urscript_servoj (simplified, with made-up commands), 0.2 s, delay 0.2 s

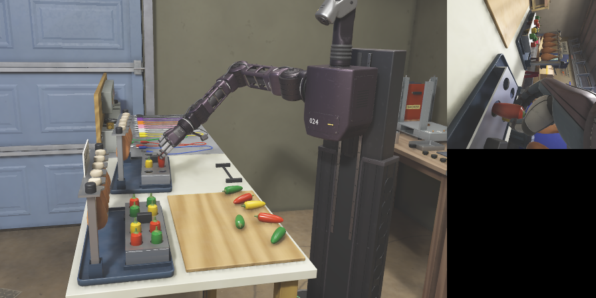R joints 72 104 -104 112 12 -13 22, 395 -488 97, 42 -53 -73, 81 59 3, 21, tips 13 21 105, 20 55 106, 6 54 105, -8 35 50, -18 34 45. Torso joints 652. Base. Camera 1250 766 535, -65 -71 -27, -74 67 2
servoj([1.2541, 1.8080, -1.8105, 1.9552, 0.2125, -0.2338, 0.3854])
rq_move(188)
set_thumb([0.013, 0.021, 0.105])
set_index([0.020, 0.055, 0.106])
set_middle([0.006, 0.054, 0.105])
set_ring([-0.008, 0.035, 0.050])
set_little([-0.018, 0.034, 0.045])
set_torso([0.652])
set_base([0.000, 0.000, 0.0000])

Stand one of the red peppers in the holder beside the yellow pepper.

servoj([1.4738, 1.7683, -2.0857, 1.9063, -0.0191, -0.2388, 0.5671])
rq_move(234)
set_thumb([0.014, 0.028, 0.103])
set_index([0.019, 0.051, 0.105])
set_middle([0.005, 0.051, 0.104])
set_little([-0.018, 0.034, 0.046])
